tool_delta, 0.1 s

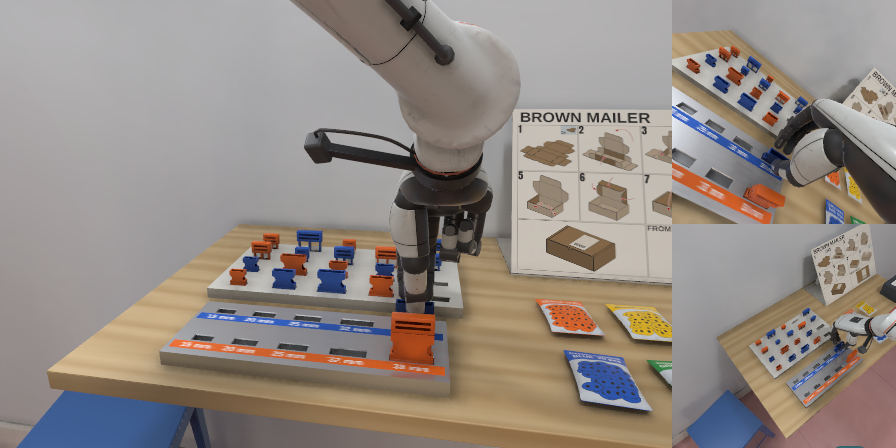R 97 254 523, 1 100 4, 18 -4 98, 20, tips 21 46 177, 34 87 178, 9 87 178, -15 60 81, -32 59 73. Base. Camera 318, 0 30 96, 100 1 0

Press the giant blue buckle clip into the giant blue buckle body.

R506510476500500500503t500498500i500500501m500502500r500498507l501498505
